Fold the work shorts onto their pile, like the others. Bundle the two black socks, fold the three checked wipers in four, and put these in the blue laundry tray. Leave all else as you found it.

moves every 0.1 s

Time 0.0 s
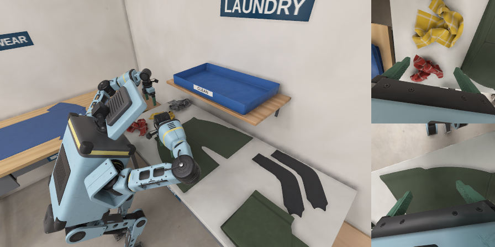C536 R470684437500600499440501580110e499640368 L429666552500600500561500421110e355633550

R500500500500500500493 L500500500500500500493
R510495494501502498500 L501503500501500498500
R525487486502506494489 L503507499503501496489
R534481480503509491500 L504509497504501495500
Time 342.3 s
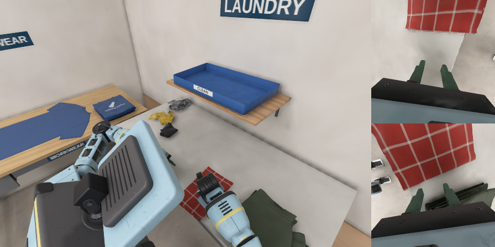C536 R527698362517596523574472561049e546648278 L477690410545586524436550442040e389647440

R483509487509501493500 L514516465502498497500
R483509487509501493491 L514516466502498497497
R482509488509500493500 L514516466501498497500e542504493
R482509488509500493500 L514515466501498498500
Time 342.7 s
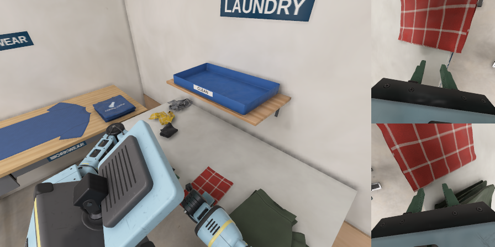C536 R519701357528589536570456555040e547651274 L483697394548583528440554441037e407649438

R482509488509501493497 L514515466502498498500
R484507489508501493500 L513514468502499497500
R490504493505500496500 L508509481
R496502498 L502503494
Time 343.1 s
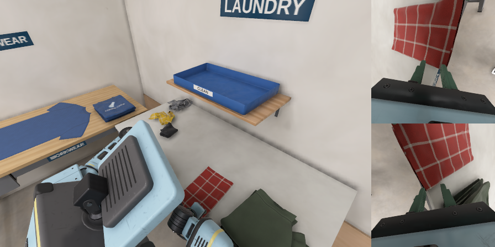C536 R513704353536581546566443549037e547654274 L488703382550581531443557441037e423652432

R499501500
L500500500
hold
hold
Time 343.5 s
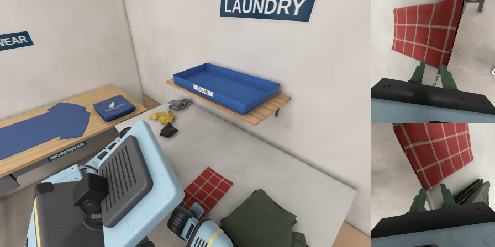C536 R513704353536581546566443549037e547654274 L488703382550581530443557441037e423653432

R497509499500499499500 L491509494500498500500
R495518499500497499500 L484517488500496500500
R496521499500497500500 L487519490
R500518500500498500500e499508500 L495516496500498500500
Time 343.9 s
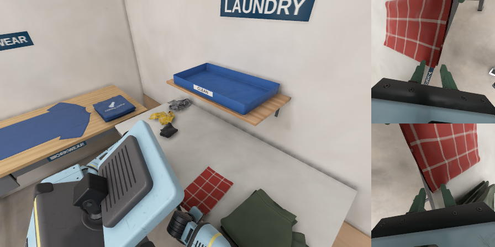C536 R511711352535581547564443551037e547658274 L483709378549581532445557439037e426657431

R503516503e500505500 L501514502
R504513504 L505512504e500502500
R502508502 L504508504e499500500
R499503499 L502503501
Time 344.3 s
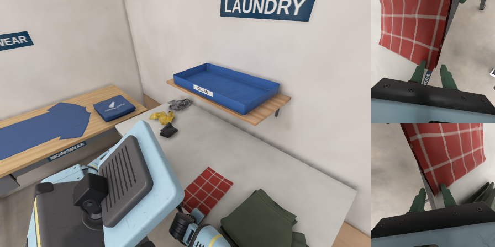C536 R512716353535581547564443552038e547660274 L484713379548581533446557438037e426659431

R495501495
R493501493 L499501499
R495501495
hold
